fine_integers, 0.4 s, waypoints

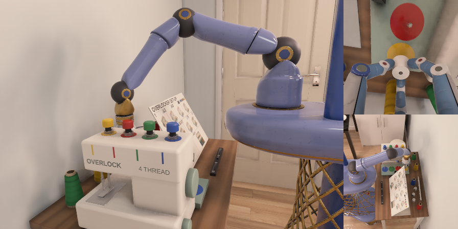R 541 205 84, 1 -1 -100, 35 94 0, 27, tips 0 -21 146, 19 11 146, -19 11 146. Base. Camera 161 794 414, 33 -92 -23, -94 -33 -4
54133,20498,8371,5581,30844,-99,2714,0,-2094,14601,1887,1133,14604,-1893,1072,14621,0,0,0

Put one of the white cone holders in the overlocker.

54146,20504,7399,5586,30836,-89,1261,0,-1107,14184,690,510,14091,-548,333,13986,1,0,0
